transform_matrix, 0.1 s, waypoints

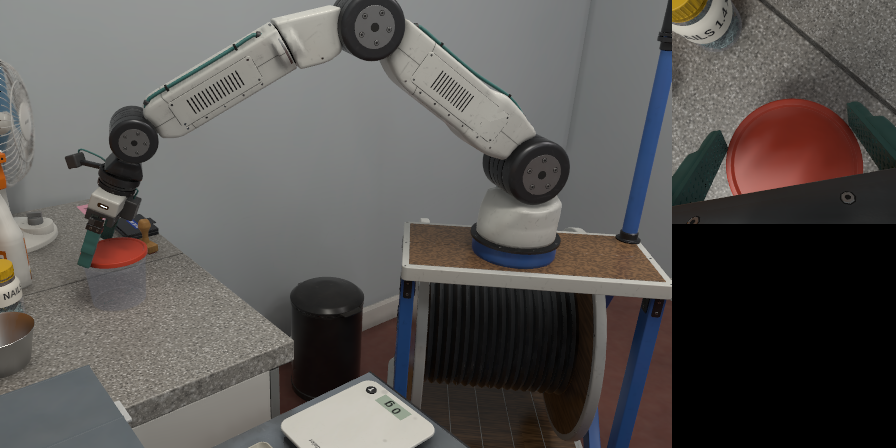R 505 -805 908, 5 -39 -92, -99 -14 0, 104. Camera 1445 -267 1374, -92 -10 -38, -12 99 2
matrix: 0.127 -0.990 0.054 0.505 -0.912 -0.138 -0.387 -0.805 0.391 0.000 -0.920 0.908; gripper: 0.104

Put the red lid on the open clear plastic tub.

matrix: 0.126 -0.991 0.054 0.504 -0.912 -0.137 -0.387 -0.805 0.390 -0.001 -0.921 0.895; gripper: 0.110
